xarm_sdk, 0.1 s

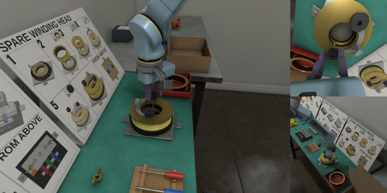R 433 -341 856, -1 0 -100, 70 72 0, 31. Camera 370 122 1171, 13 -82 -56, -99 -16 -1
arm.set_servo_cartesian([432.6, -340.9, 856.3, -179.9, -0.4, 135.7])
arm.set_gripper_position(368)

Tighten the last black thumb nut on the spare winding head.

arm.set_servo_cartesian([426.4, -337.6, 856.1, -180.4, -0.5, 163.3])
